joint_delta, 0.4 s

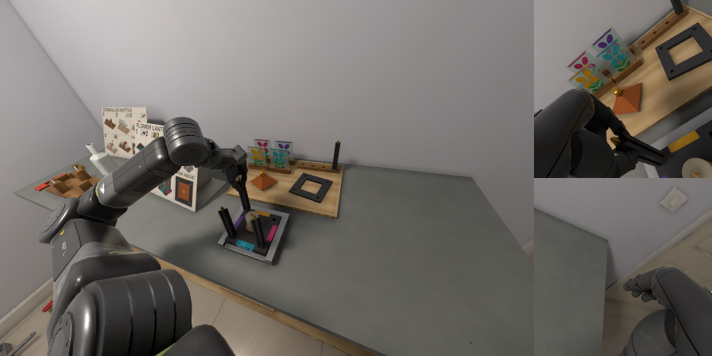R joints 131 34 -62 103 91 -115 68, 417 -128 403, 0 0 -100, 100 0 0, 96, tips 15 -12 123, 21 106 124, 4 106 125, -13 107 122, -28 104 102. L joints 141 105 -105 136 72 -92 50, 350 427 159, 1 0 -100, -93 -37 -1, 4, tips 16 -34 124, 17 -61 125, 6 -45 62, -10 -43 56, -22 -42 51. Torso joints 179. Base. Head 44 31. Camera 142 64 493, 52 59 -62, 69 -72 -12

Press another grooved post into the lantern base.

Rt500500500 L496504498505491501505496t503481493i502518493m500500500r500500501l500500500 B500500500
